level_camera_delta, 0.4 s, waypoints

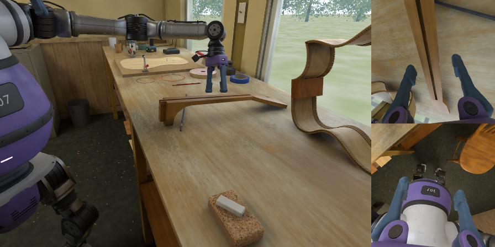R -349 8 514, 0 100 0, -40 0 -92, 100. L 119 278 828, 2 94 -34, -48 31 82, 80. Camera 1249, 0 46 89, 100 -1 0

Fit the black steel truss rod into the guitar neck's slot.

R500500500 L458490516510470502463
